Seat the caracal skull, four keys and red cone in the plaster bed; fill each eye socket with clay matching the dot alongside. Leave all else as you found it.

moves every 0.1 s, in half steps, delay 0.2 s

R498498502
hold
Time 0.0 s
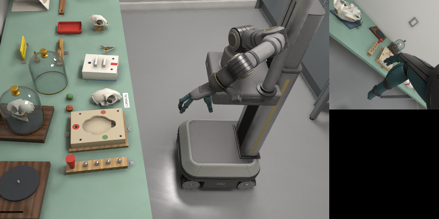C548 R546709433500600500400500496081t513490603i520589604m505590605e617681499

Ri501500500
R500500502m501500500
Ri502500500m502500500
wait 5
B502502501
B506509503
B513518505
B520528507
B526536510
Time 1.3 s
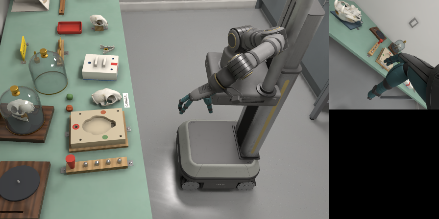C548 R545709431500600500400500495081t513490603i520589604m505590605e617681497

B531543512
B534549513
B537553514
B539556516
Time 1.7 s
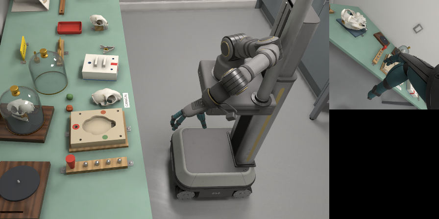C548 R538709412500600500400500492081t513490603i520589604m505590605e608681482

B540556516
B539556515
B538553514
B535549514
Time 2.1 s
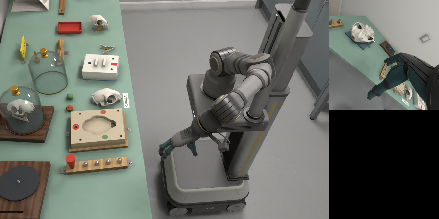C548 R529710384500600500401500488081t513490603i520589604m505590605e597681458

B531544513
B526537510
B521529508
B515520506
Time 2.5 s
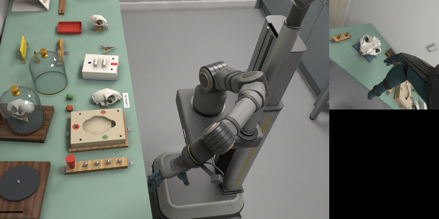C548 R522710360500600500401500484081t513490603i520589604m505590605e587681436

B508511503
hold
hold
hold
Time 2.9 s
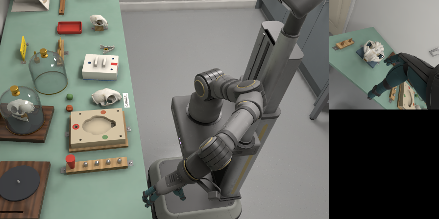C548 R520710351500600500402500483081t513490603i520589604m505590605e583681426

hold
hold
hold
hold
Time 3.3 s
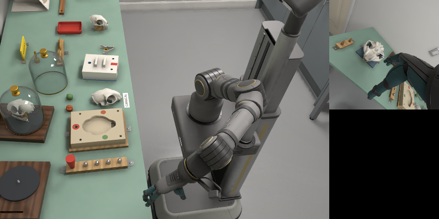C548 R520709351500600500402500483081t513490603i520589604m505590605e583681426

R497496505
R493486513504496501500
R489472524508492502500
R482456539512486502500
R477442555518480504500
R469428573522476504500e496466530
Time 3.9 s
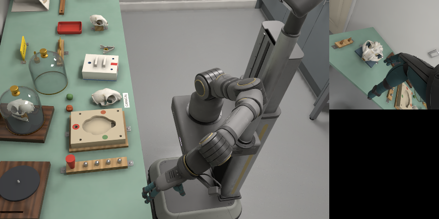C548 R519707354499600503402500480081t513490603i520589604m505590605e582680426

R464420591528472503500e495462534
R458414610531468500500e492458541
R452414629535464497500e486452550
R446418648540460494500e480448559
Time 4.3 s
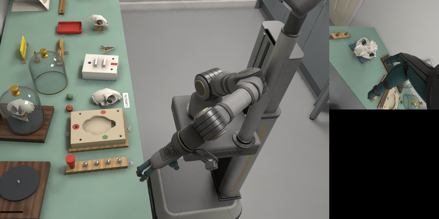C548 R514694367495599516406501465081t513490603i520589604m505590605e582674431

R441428666543454488500e475448564
R438440679544450482500e468450569
R436460691546444474500e463452574
R434480701545440468500e454456579
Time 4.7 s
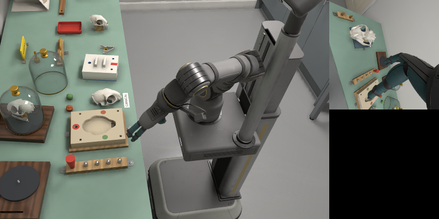C548 R505680393493593537418515445081t513490603i520589604m505590605e579665441

R435502705542432462500e449462582
R437524704538426454500e440468586
R432536697516426452500
R420542678482436458500
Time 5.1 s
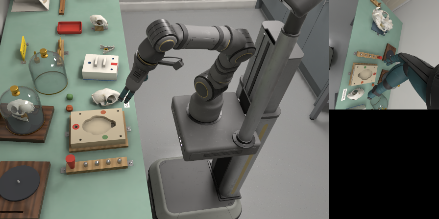C548 R493677428491582556448545427081t513490603i520589604m505590605e572657455

R408550657454452464500
R401566637442464472500e393512599
R402588621443474477500e389526586
R408612606451478482500e391538568
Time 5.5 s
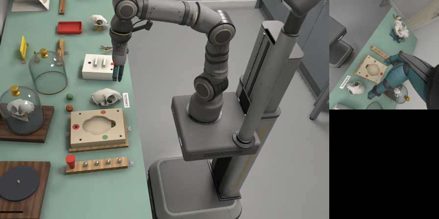C548 R479685457493590544490543410081t513490603i520589604m505590605e558654472

R418628596458484484500e396544553
R432636586466486487500e402550540
R446638575474488489500e411554527
R459634565481490492500e423556519
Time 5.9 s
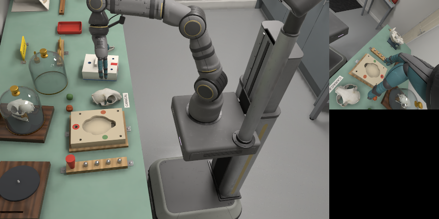C548 R464704475501599514506514401081t513490603i520589604m505590605e538660486

R469624555487490495500e433554511
R478610547493492496500e444548505
R486592538496492497500e453542501
R492574529498494498500e464534499
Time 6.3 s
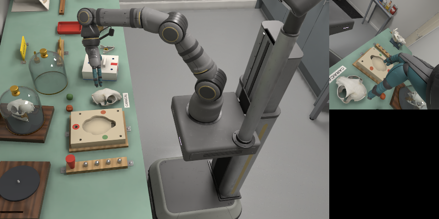C548 R457727485506600503513502401081t513490603i520589604m505590605e524669490

R496556522498494498500e472528497
R497536514
R498520508
hold
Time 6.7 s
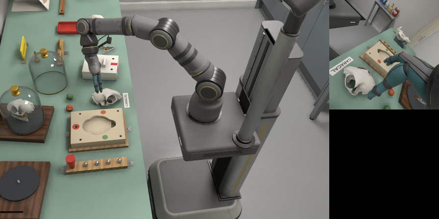C548 R455740490508600501517500401081t513490603i520589604m505590605e516676490

hold
hold
R500502500i500499501
R500522500t500504501i500495501m500495500
R502546500i500495501
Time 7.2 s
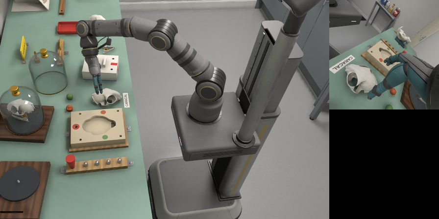C548 R455742491508600501517500401081t513490603i520589604m505590605e515677490

R502572500500498500500t500504501
R502586502t500506501i500502499m500499500
R502580500t500512502i501500500m500497501
R500562500t500501500i500504499m500499500
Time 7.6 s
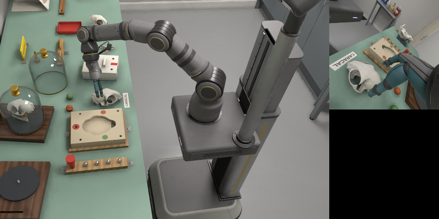C548 R456750491508600501518500402077t513494604i520581607m505585605e514679490

R500534500t500497500i500503499
R500516500t500494499
Ri500502499
hold
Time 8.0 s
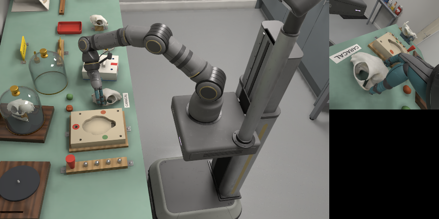C548 R456761491508600501518500402074t513496605i520582607m505584605e511683491

hold
Rt500502500m500497500
Rt500505500i501502499m500495500
Ri501502499m500495500
Rt500504500i500502499m500495500
Rt500504500i500503498m500495500
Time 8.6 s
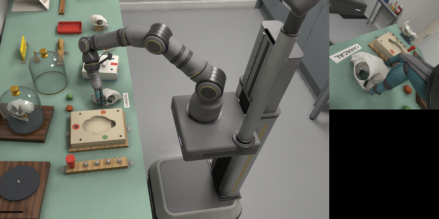C548 R456761491508600501518500402070t513498605i520580607m505581605e511683491

Rt500504500i500504498m500495500
Ri500508498m500495500
Rt500503500m500495500
Rt500504500m500495500
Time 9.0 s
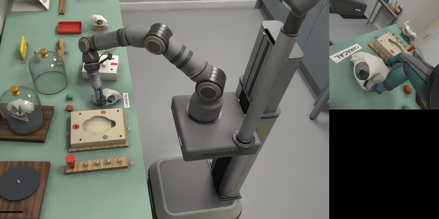C548 R456761491508600501518500402062t513502605i520579607m505575605e511683491

Rm500495500
Rt500503500m500495500
Rt500499500m500499500
Rt500506500i500497501m500497499
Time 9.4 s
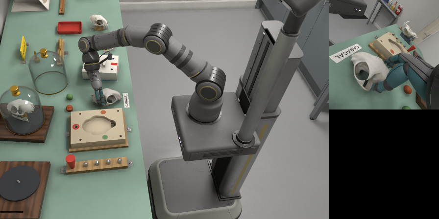C548 R456761491508600501518500402060t513505605i520587605m505570605e511683491

Rt500514499i500493502m500494499
R500496500t501519498i500491502m500492498
R500482500
R500462500t500516498i500495500m500488497
R500434500i500496500m500486497
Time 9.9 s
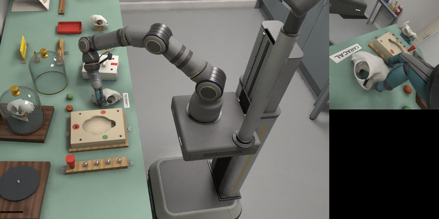C548 R456761491508600501518500402054t513509605i520581607m505570605e511683491

R499418496m500485497
R499420475500500502500t499515498i500498500m500484497
R498438449
R496464416499500504500
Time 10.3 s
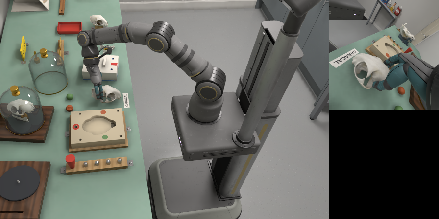C548 R456752491507600501518500402050t514511604i519575607m505571605e514680490

R493486393499502506500e515474454
R491500380499502506500e514476452
R492504376499502506500e511482453
R493506380499500506500
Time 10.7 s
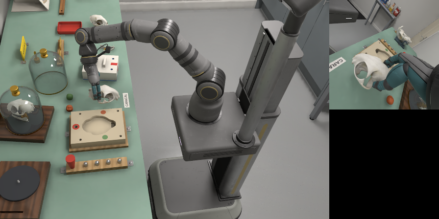C548 R455744479505600501518500402049t514510605i519574607m505571605e517674485

R494504389499500506500
R496504409499500506500
R496502436
R499500465
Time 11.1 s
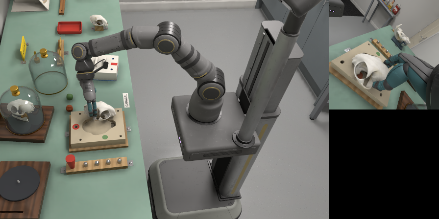C548 R454745458502600501517501402049t513510605i519574607m505571605e519672478

R499498485
hold
hold
hold
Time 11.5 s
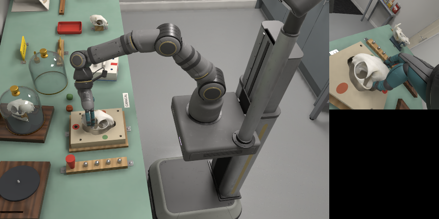C548 R453745449500600501517501401049t513510605i519574607m505571605e519671475

hold
hold
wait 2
R498508502499496485500
R496516501498492471500
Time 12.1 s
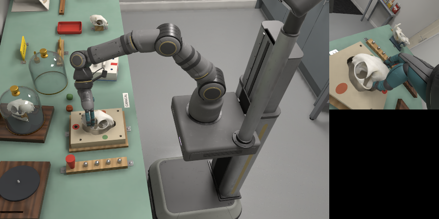C548 R453745449500600501517501401049t513510605i519574607m505571605e519671475

R493524503498490467500
R496526501499492473500
R498526502
R500524500499498494500
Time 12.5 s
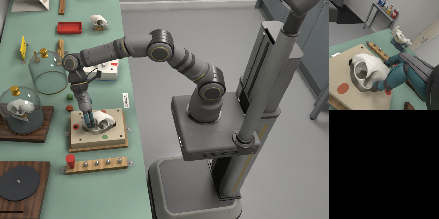C548 R453748449514599500521497402049t513510605i519574607m505571605e513678475

R502526502t502514497i500498499m500490498
R502528500
R502522500m500487498
hold
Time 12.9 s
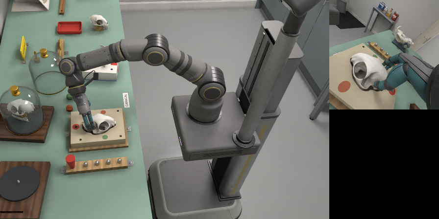C548 R453751449518598500522496403045t512512604i519572607m505568605e509683475

Rt503519497
R504504501
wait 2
R500498500500500502500
R498494500499498504500m500483496
